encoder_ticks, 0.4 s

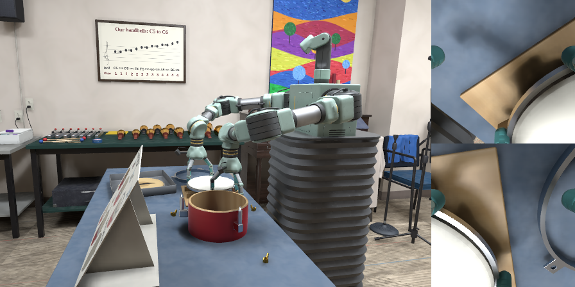R joints 85 33 -105 90 -120 86 -19, 531 -183 53, 0 0 -100, -60 -80 0, 119, tips 0 -67 147, 59 34 147, -58 35 147. L joints 82 22 -103 108 -130 93 55, 427 58 52, 0 1 -100, 99 -11 -1, 119, tips 0 67 147, 58 -34 147, -58 -35 147. Torso joints 388. Base. Camera 699 1182 462, -18 -97 -18, -98 18 2
3018,2423,854,3074,684,3028,1827,119,0,-67,147,59,34,147,-58,35,147,2981,2298,878,3281,566,3108,2670,119,0,67,147,58,-34,147,-58,-35,147,388,0,0,2048

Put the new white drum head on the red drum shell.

3142,2369,889,3103,747,3148,1849,124,0,-71,146,59,34,147,-62,32,146,3124,2400,926,3353,683,3180,2552,122,0,70,146,59,-33,147,-61,-31,147,388,0,0,2048
